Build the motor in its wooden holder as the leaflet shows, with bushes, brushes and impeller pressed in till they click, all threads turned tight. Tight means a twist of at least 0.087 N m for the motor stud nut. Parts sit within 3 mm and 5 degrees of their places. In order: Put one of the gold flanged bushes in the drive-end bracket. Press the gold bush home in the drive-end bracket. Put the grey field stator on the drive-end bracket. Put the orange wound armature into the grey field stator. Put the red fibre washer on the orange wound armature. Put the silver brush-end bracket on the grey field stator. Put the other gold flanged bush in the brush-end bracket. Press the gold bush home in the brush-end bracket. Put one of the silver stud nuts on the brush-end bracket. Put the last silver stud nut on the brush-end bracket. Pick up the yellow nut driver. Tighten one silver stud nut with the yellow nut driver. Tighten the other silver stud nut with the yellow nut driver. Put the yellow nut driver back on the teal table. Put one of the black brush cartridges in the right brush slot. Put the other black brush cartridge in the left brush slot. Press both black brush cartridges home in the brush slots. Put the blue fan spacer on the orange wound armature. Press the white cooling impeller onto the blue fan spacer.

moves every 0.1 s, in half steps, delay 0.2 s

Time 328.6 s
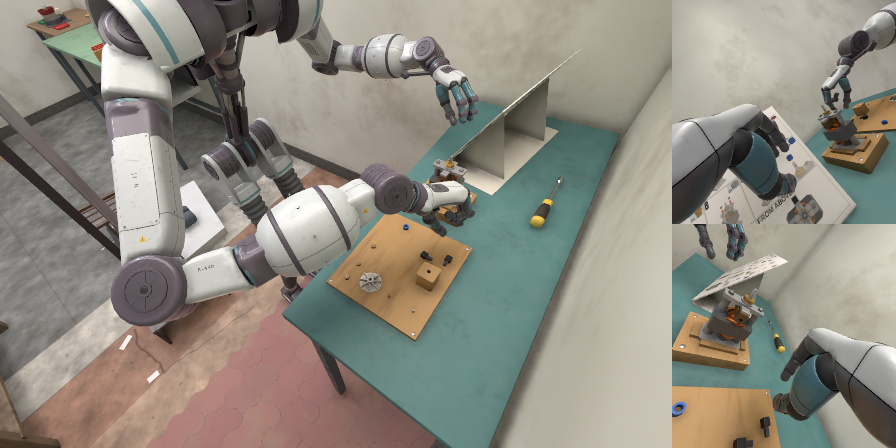C549 R547652371526596496589477539014t522534654i523581655m508555593e406609314 L573642466521579442472562574040t521472653i530412654m506411654e472633587

R467526485509474530500
R468532487506474529500
R473542491504478526500
R481544493500482519500e523496503
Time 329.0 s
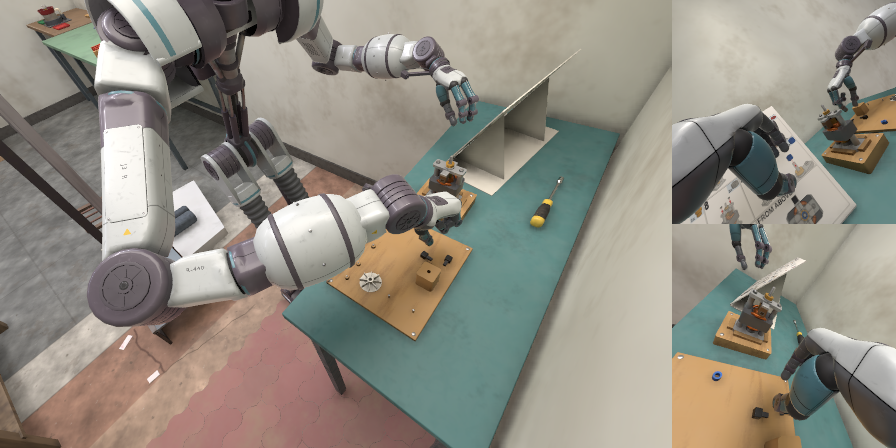C549 R539658368505600505582493557015t522533654i523582654m508555593e409602310 L573642466521579442472561574040t521472653i530412654m506411654e472633587

R489542497500490512500
R494530499500496507500
R497518499
hold
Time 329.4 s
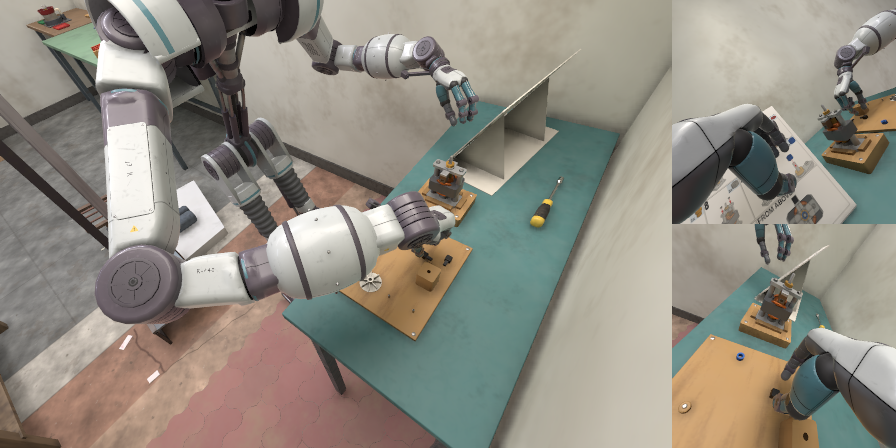C549 R536666367496600505577500563015t522533654i523582654m508555593e412603311 L574642466521579442472561574040t521472653i530412654m506411654e472633587

hold
hold
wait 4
R500506500500498500500
R502514499
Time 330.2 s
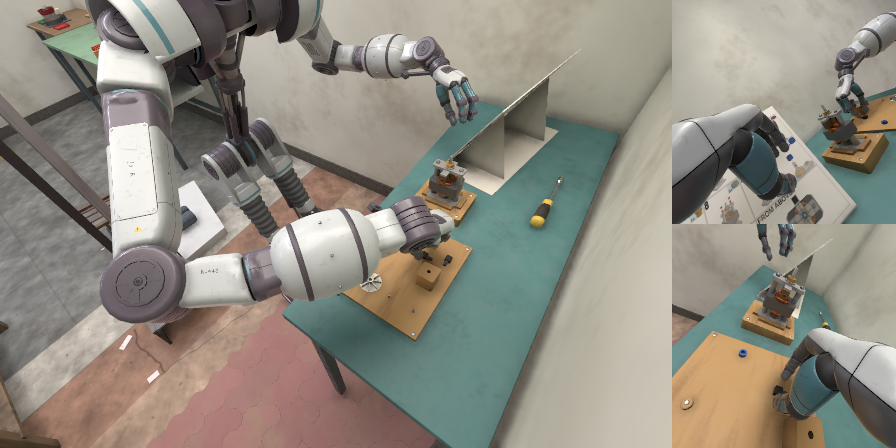C549 R535667367495600505577501564015t522533654i523582654m508555593e412603311 L573642466521579442472561574040t521472653i530412654m506411654e472633587

R503522501
R503522501
R500518500
R500510500
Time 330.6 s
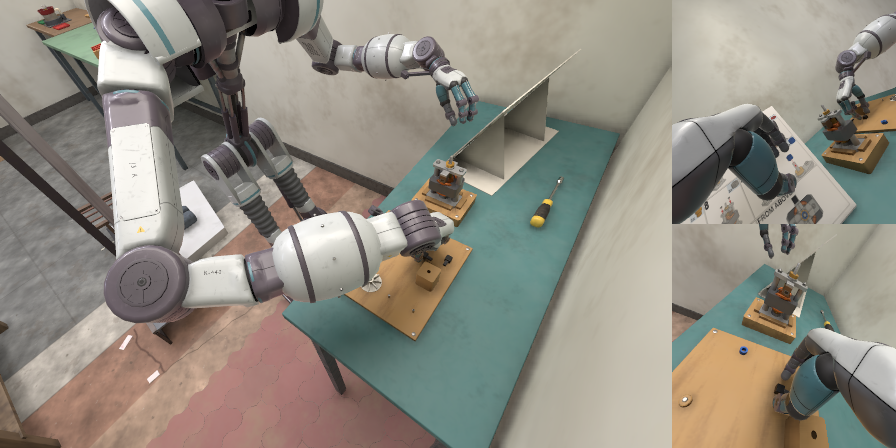C549 R536671367495600505577501564015t522533654i523582654m508555593e413605312 L573642466521579442472561574040t521472653i530412654m506411654e472633587

R500504500
hold
Rt500503500
Rt500507500i500497501
hold
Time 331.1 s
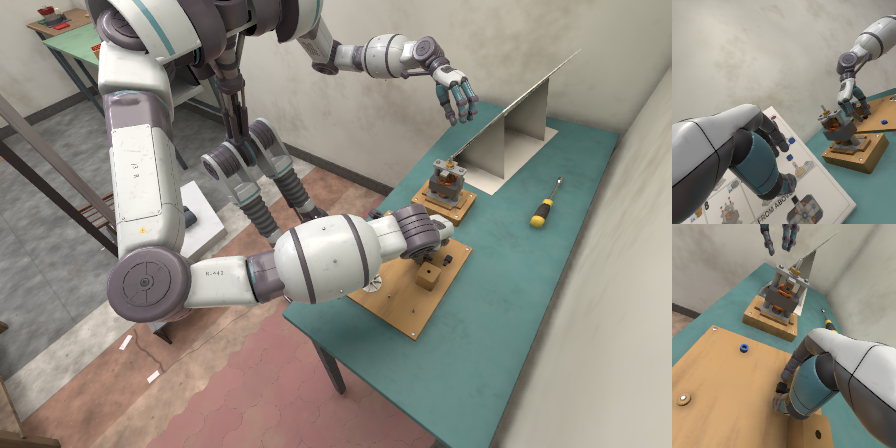C549 R536672367495600505577500564014t522534654i523582654m508555593e412605313 L573642466521579442472561574040t521472653i530412654m506411654e472633587

Rt499506499i500496500
Rt500506500i501493500
Rt500505500
Rt500504500i501493500
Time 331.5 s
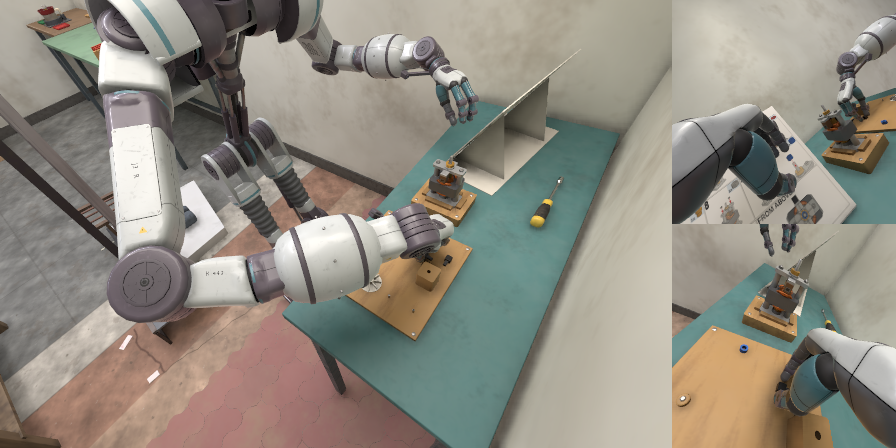C549 R536672367495600505577500564006t521541653i523580655m508555593e412605313 L573642466521579442472561574040t521472653i530412654m506411654e472633587

Rt500502499i500495499
Rt500507498i501490497m500500497
Rt501512496i502486495m500499496
Rt502515495i503485495
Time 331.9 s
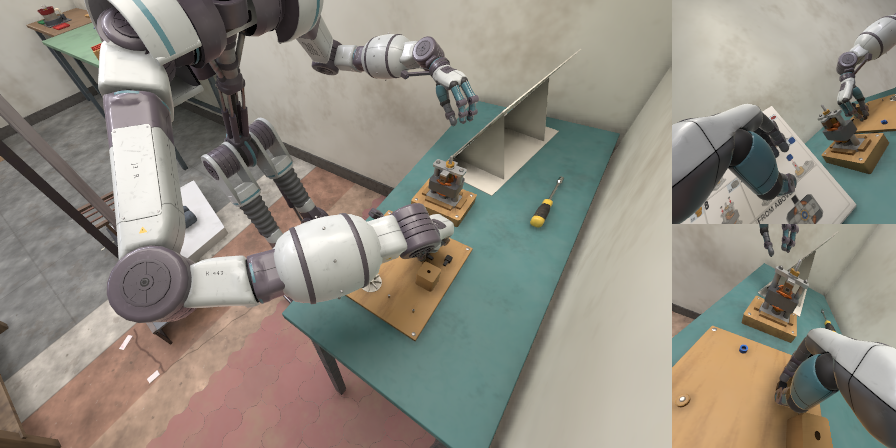C549 R536671367495600505577500564002t521543654i523576656m508555593e412605313 L573642466521579442472561574040t521472653i530412654m506411654e472633587

Rt502516495i503485495m500500496
Rm500500496
Rt502514496m500500496
Rm500500496
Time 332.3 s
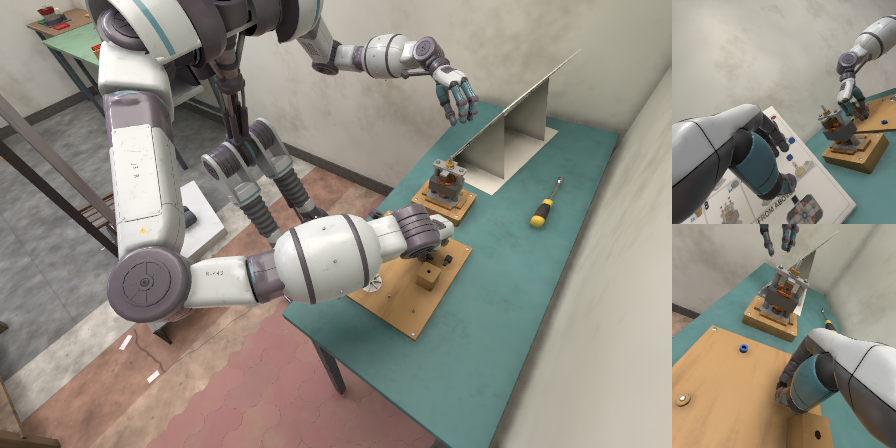C549 R536672367495600505577500564000t521544653i524575655m508554588e412605313 L573642466521579442472561574040t521472653i530412654m506411654e472633587

hold
R498500501m500500496
R498492501500498500500
R499474503498492497500m500500496
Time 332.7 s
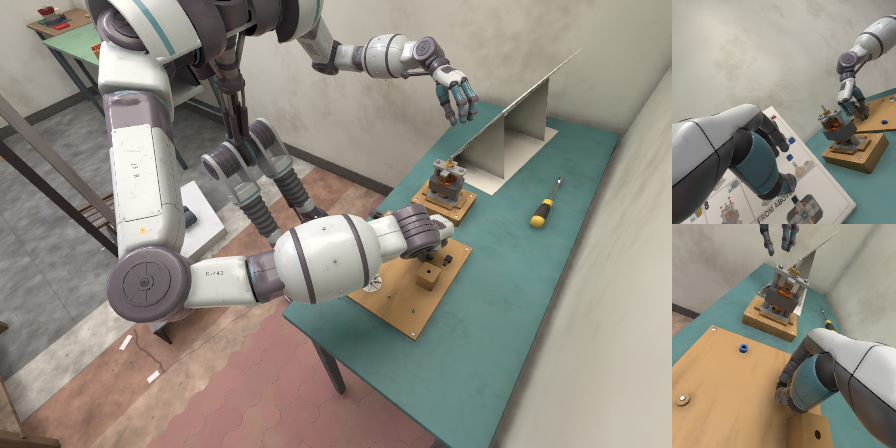C549 R536672367495600505577500564000t521544653i525575655m508554584e412605313 L573642466521579442472561574040t521472653i530412654m506411654e472633587

R500450504494482490500
R501436513489468481500
R502430522486452473500t502515495m500501499e504470488
R503432531482442471500e515472491
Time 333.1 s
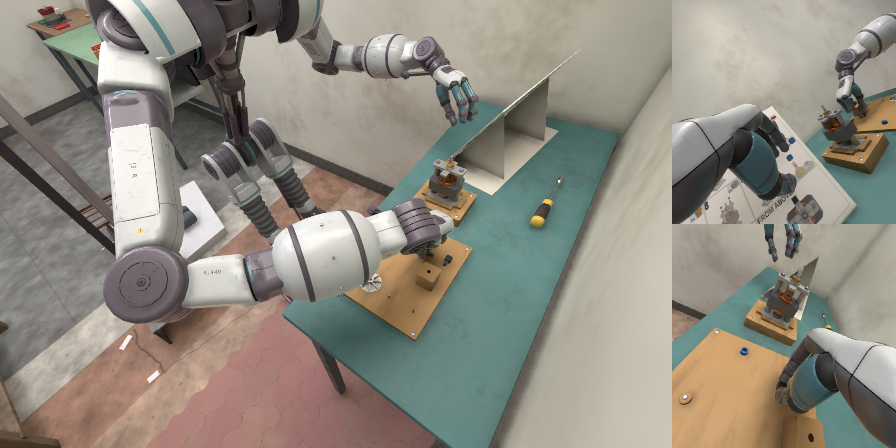C549 R536665367500600502571499570000t521544653i525575655m509554579e412602311 L574642466521579442472562574040t521472653i530412654m506411654e472633587

R506436536482436474500e529474494
R508446544482432483500e552478501
R516448544483428492500e578472509
R519452550484426500500e599468517
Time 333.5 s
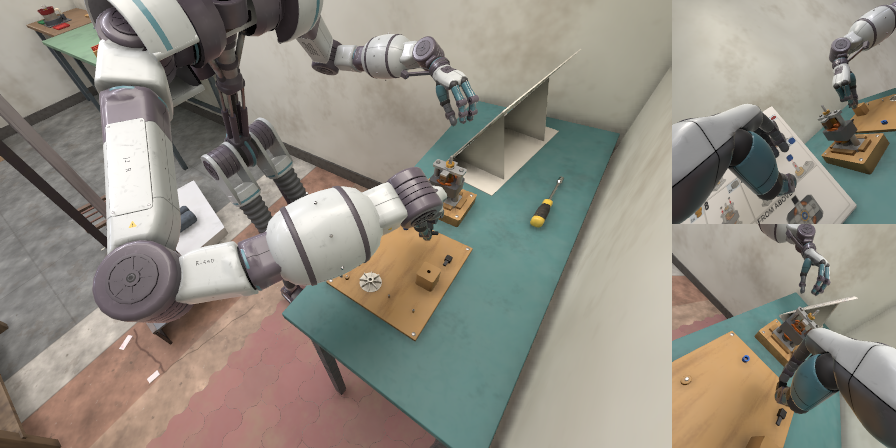C549 R537650375522597493531500595000t521544653i525575655m509555579e417597310 L573642466521579442472561574040t521472653i530412654m506411654e472633587

R521456553484426508500
R521460557486428516500
R525462560490430525500
R527470563492434533500
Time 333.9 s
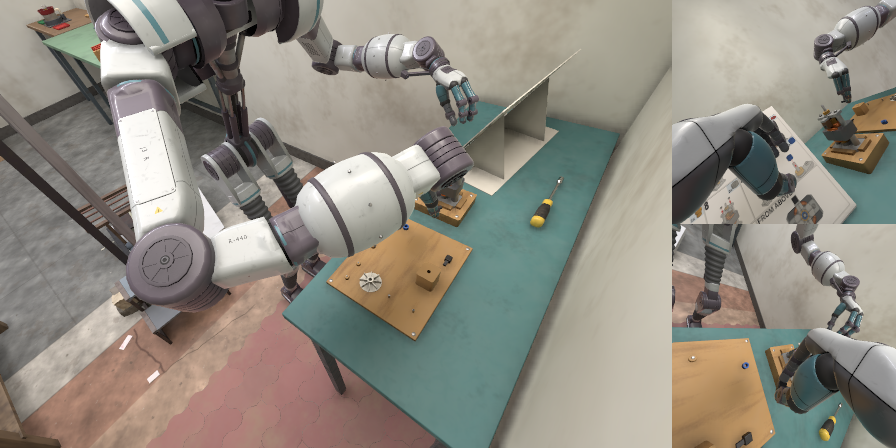C549 R541642384524597494486510598000t521544653i525575655m509555579e438591314 L573642466521579442472561574040t521472653i530412654m506411654e472633587

R530476568494438539500e653462589
R530486564494448536500e634468592
R523498554496462528500t503514495i501485495e601482581
R513510537497476518500e562496556
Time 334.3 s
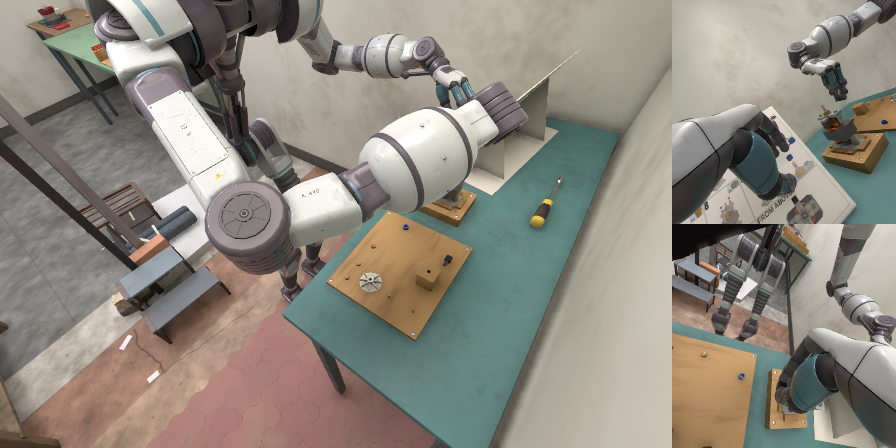C549 R545636397505600496442506581000t521544653i525575655m509555579e467584330 L573642466521579443472561574040t521472653i530412654m506411654e472633587

R506512517498488508500
R501510506
R500506500
hold
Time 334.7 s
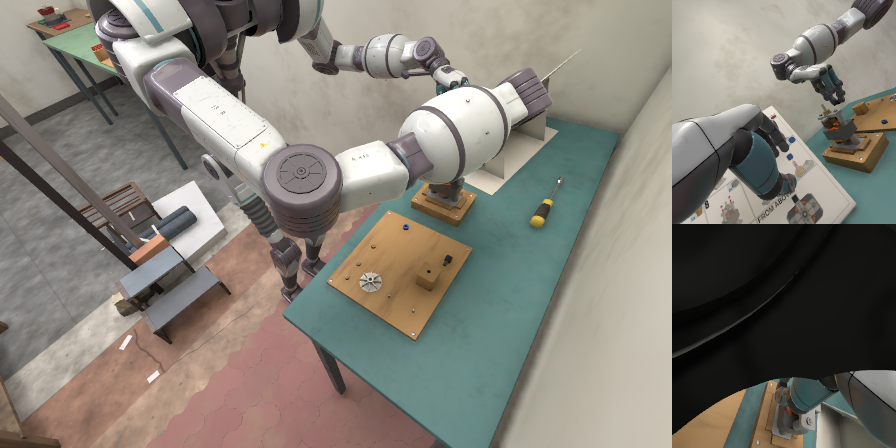C549 R547638403495600495430500571001t522544653i524575655m509555579e475584338 L573642466521579442472561574040t521472653i530412654m506411654e472633587

hold
hold
hold
hold
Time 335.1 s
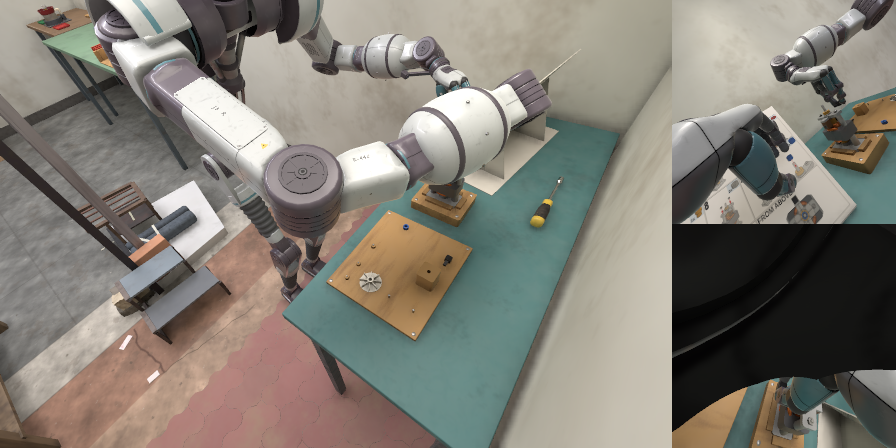C549 R547639403495600495430500572001t522544653i524575655m509555579e475584338 L573642466521579442472561574040t521472653i530412654m506411654e472633587

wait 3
R500510500500498500500
R500518500
R502530499501498502500
R504532500
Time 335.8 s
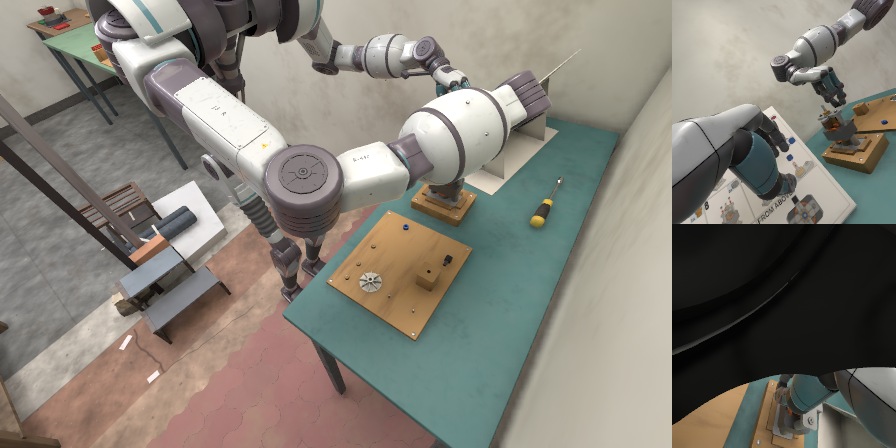C549 R547641403495600495429500571001t522544653i524575655m509555579e475585338 L573642466521579442472561574040t521472653i530412654m506411654e472633587

R504528502500498500500
R503516505
R506506506
R506502506
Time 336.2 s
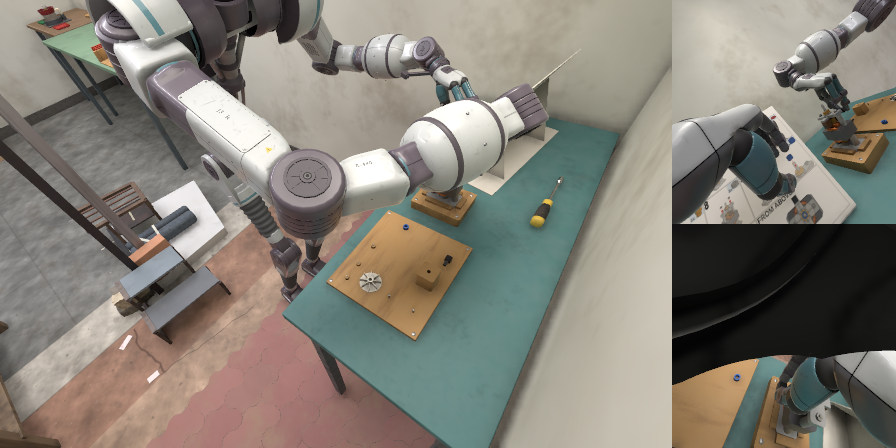C549 R548646403495600495429500570001t522544653i524575655m509555579e475588340 L574642466521579442472561574040t521472653i530412654m506411654e472633587

R507500507
R507500507
hold
hold
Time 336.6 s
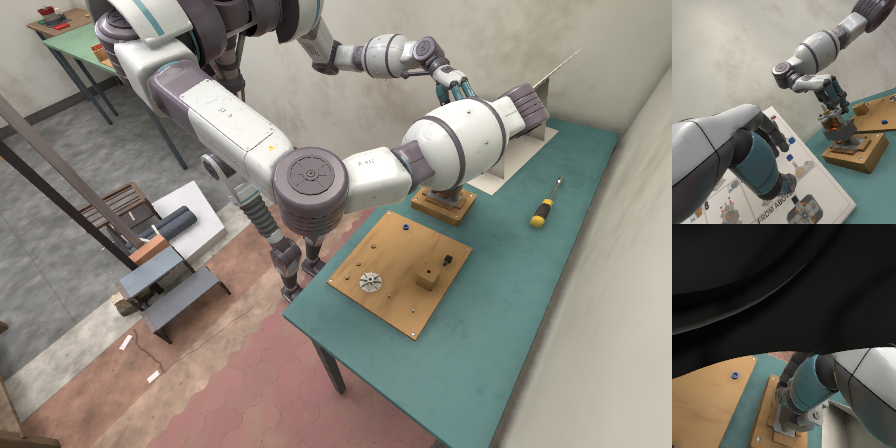C549 R549646405495600495429500570000t522544653i524575655m509555579e477588341 L573642466521579442472561574040t521472653i530412654m506411654e472633587

hold
R501500502
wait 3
R504500502502500503500
R505500504504498507500e510496513
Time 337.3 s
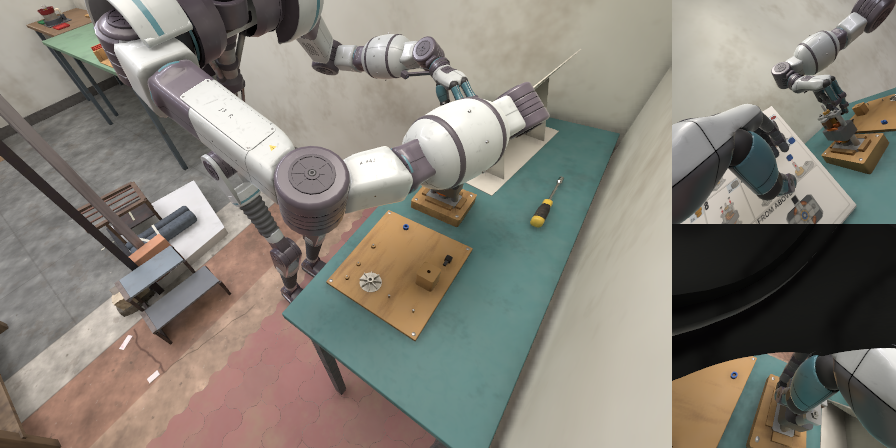C549 R549646405495600495429500570000t522544653i524575655m509555579e477588341 L573642466521579442472561574040t521472653i530412654m506411654e472633587

R508500505507498507500e513492513
R508500505506498506500e514484508
R505502504499498498500t501514496e511474498
R501500506492496491500e504470491
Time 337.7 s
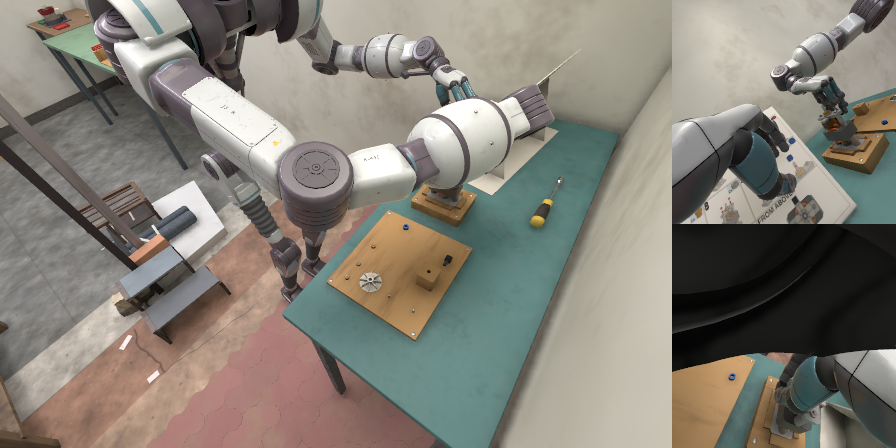C549 R550646406490600498428494569000t523544653i524575655m509555579e479586343 L573642466521579442472561574040t521472653i530412654m506411654e472633587

R499498506489494486500
R499502506489496486500
R501500502497498495500
R504498500507498507500
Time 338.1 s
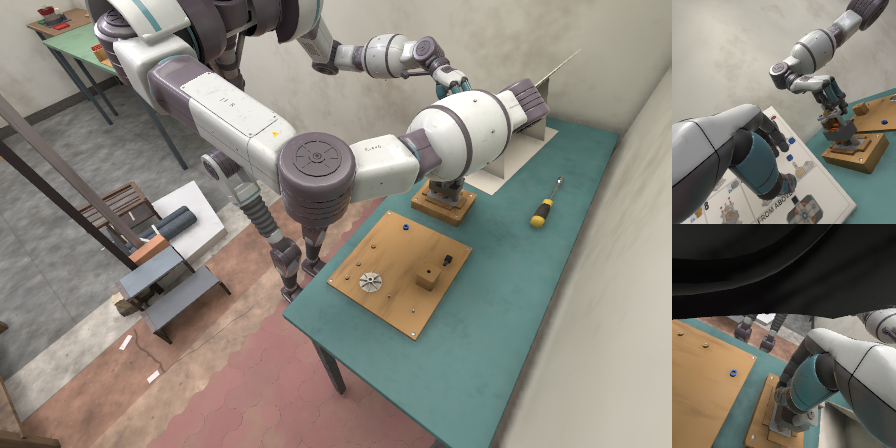C549 R550646406499600491426506567001t523544653i524575655m509555579e479582341 L573642466521579442472562574040t521472653i530412654m506411654e472633587

R508500498512500516500
R506502499511500514500
R501502502502504503500
R498500504493508493500
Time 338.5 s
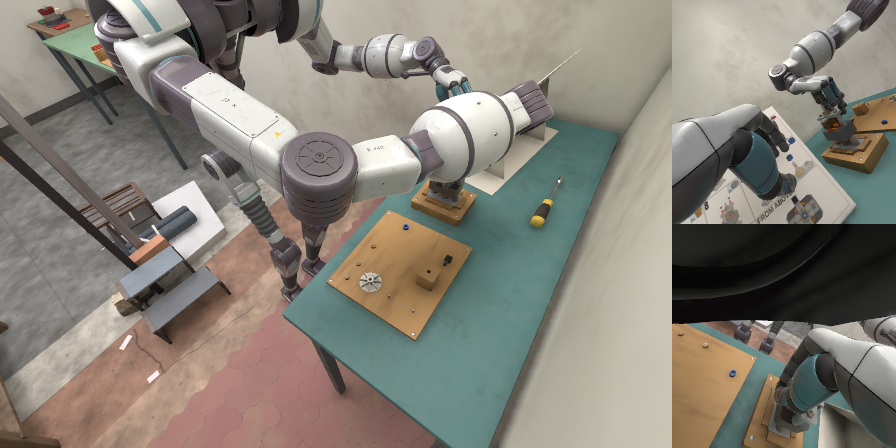C549 R551646406490600498426494567001t523544653i524575655m509555579e481584344 L574642466521579442472561574040t521472653i530412654m506411654e472633587

R496498505489510486500e486484478
R496500505489508486500
R498500501497502495500
R502500499506498506500
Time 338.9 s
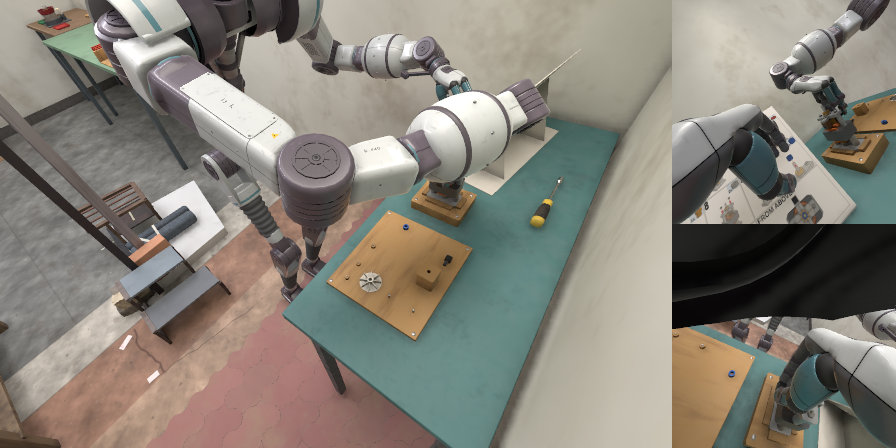C549 R550646406498600491429505571001t522544653i524575655m509555579e478582341 L573642466521579442472562574040t521472653i530412654m506411654e472633587

R503500498508496509500
hold
Rt500515495
hold
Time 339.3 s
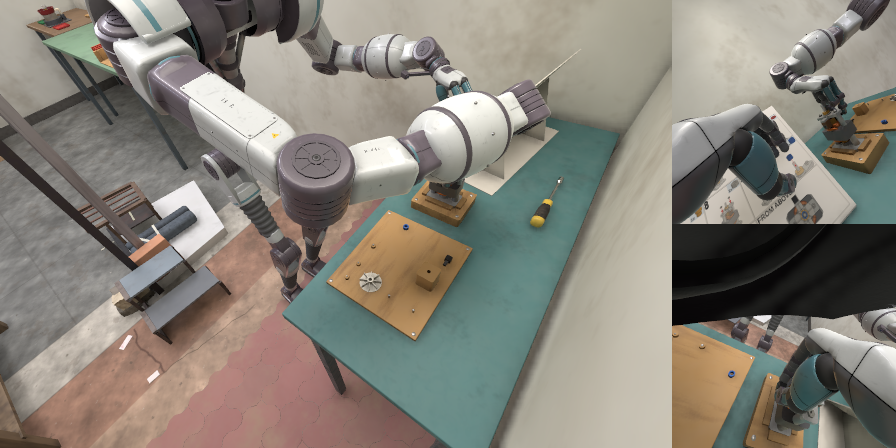C549 R550645406494600495428500570001t522544653i524574655m509555579e479583342 L574642466521579442472561574040t521472653i530412654m506411654e472633587

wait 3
Rt500507498i501492498
Rt500499500i500499500
Ri500501500
hold
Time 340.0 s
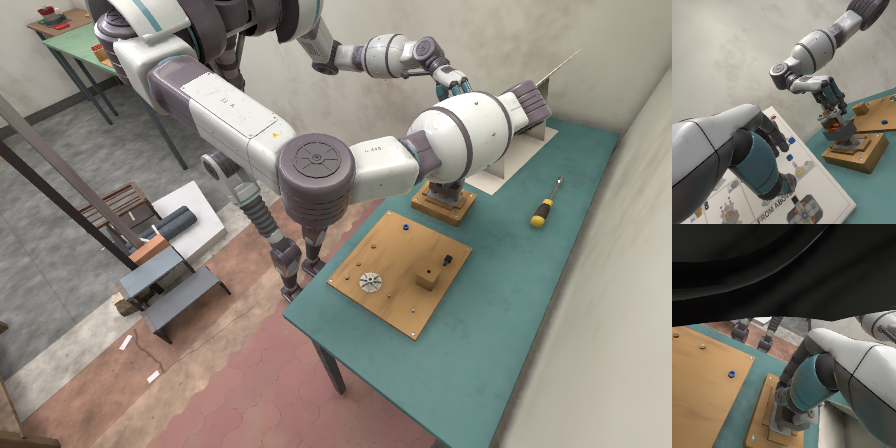C549 R550645406494600495428500570003t522542653i524575655m509555579e479583342 L573642466521579442472561574040t521472653i530412654m506411654e472633587

Rt500500499i500501500
Rt500499500i500501500
Rt500495500i499505500m500500501
Rt500491500i499508499m500500502
Rt499493500i499506499m500499509
Ri500502500m500499506
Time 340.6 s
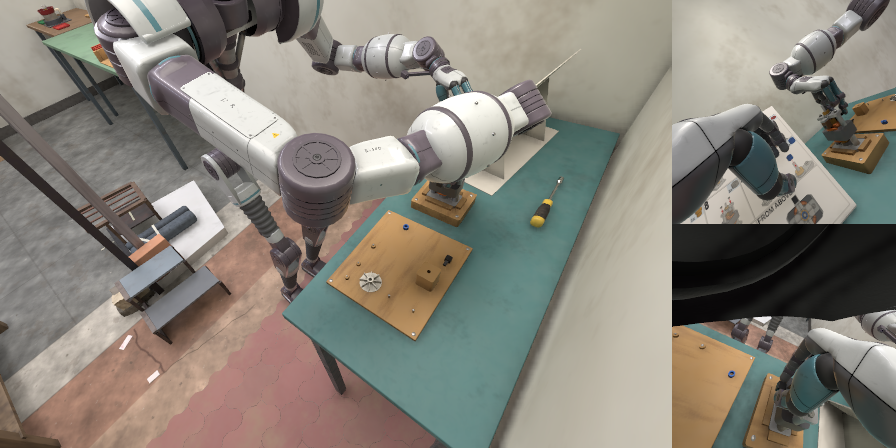C549 R550646406495600495428500570010t522537653i523580655m509555580e479583342 L573642466521579442472561574040t521472653i530412654m506411654e472633587

Rt500499500m500497506
Rm500498505
R500496500
R500488500
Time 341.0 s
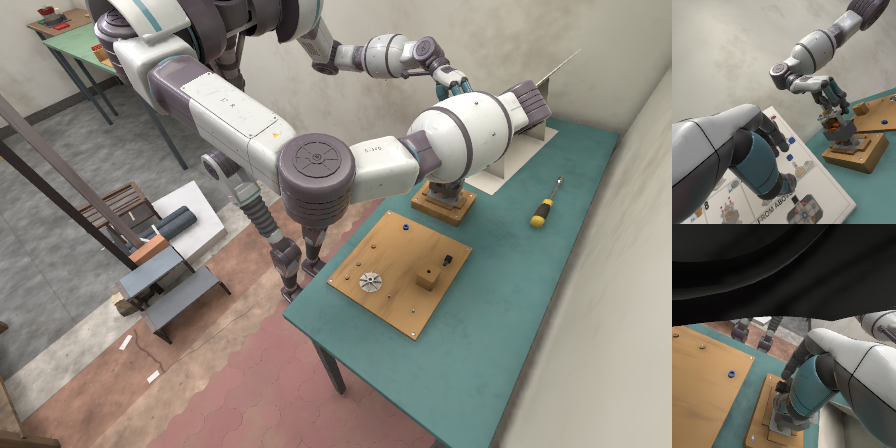C549 R550646406494600495428500570013t521534653i523583655m509552588e479583342 L573642466521579442472561574040t521472653i530412654m506411654e472633587

R500474496m500501502
R498458489500500496500
R499456475502500487500m500501502e479472466
R495464458502500480500m500501502e462474450
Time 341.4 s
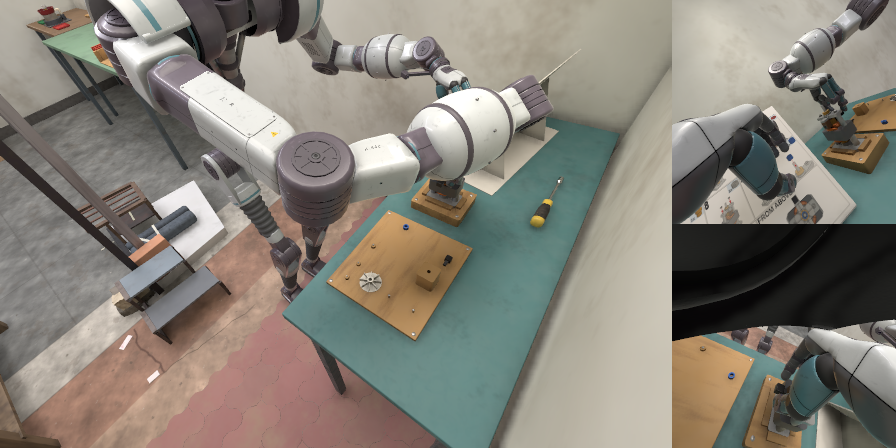C549 R550641405495600494428501570014t521534653i523583655m509553591e479581341 L574642466521579442472562574040t521472653i530412654m506411654e472633587

R492486444502500473500m500501501e445486440
R490502438500498465500m500501501
R491516433499498463500
R493526424497500469500
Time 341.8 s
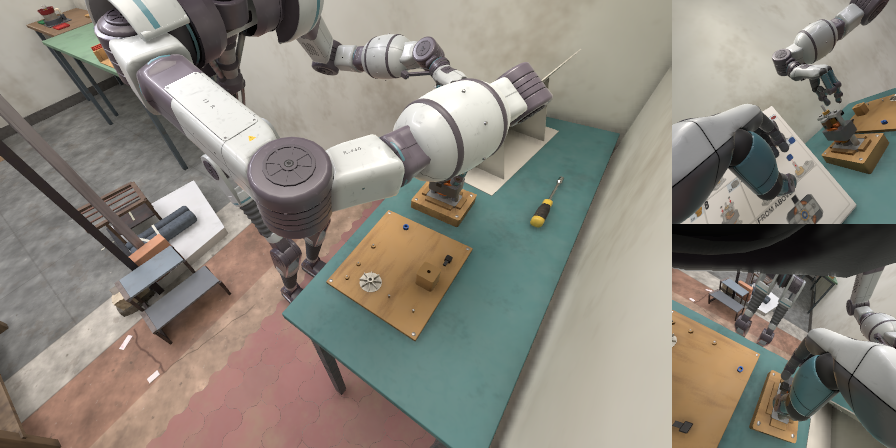C549 R550637396514599495429514569014t521534653i523583655m509554593e468577329 L573642466521579442472562574040t521472653i530412654m506411654e472633587

R496536418497502480500
R497546411e453510470
R501554413502500503500
R503556421508498514500
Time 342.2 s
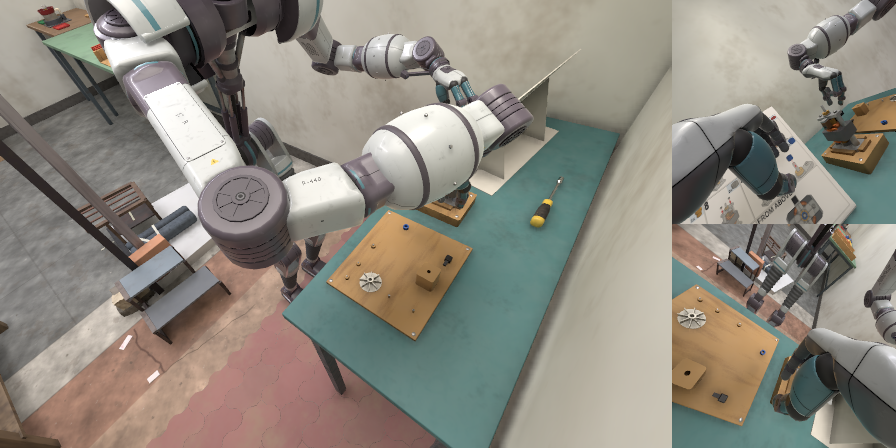C549 R550645377529596493432525569014t522534653i523583655m509554593e456580320 L573642466521579442472562574040t521472653i530412654m506411654e472633587

R502560435515498521500
R504566449517498525500
R504566465516496523500
R503562482512498516500e528526530
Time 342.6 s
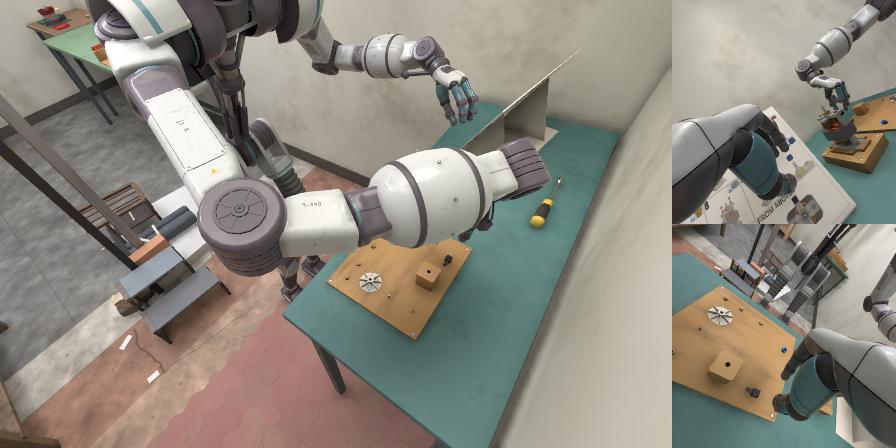C549 R550657364515599505429507570014t522534653i523583655m509554593e456586323 L573642466521579442472561574040t521472653i530412654m506411654e472633587

R502548492507498507500
R500532496
R500518500
hold
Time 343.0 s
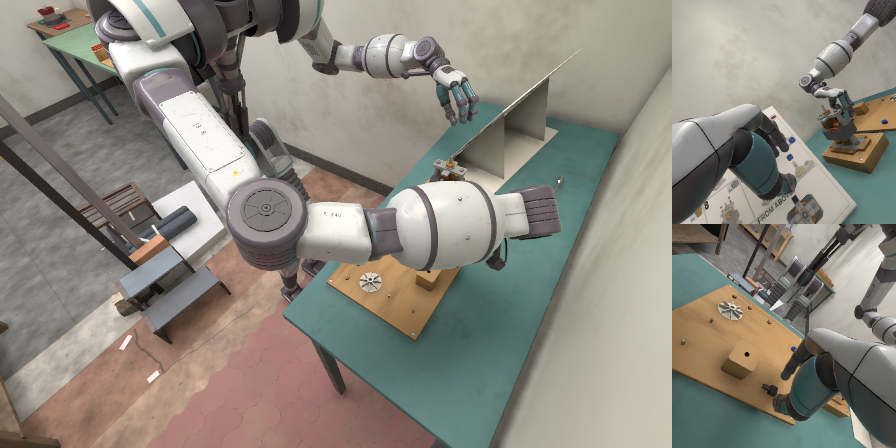C549 R550666363509599510428500569014t522534653i523583655m509554593e461590327 L574642466521579442472561574040t521472653i530412654m506411654e472633587

hold
hold
hold
hold
hold
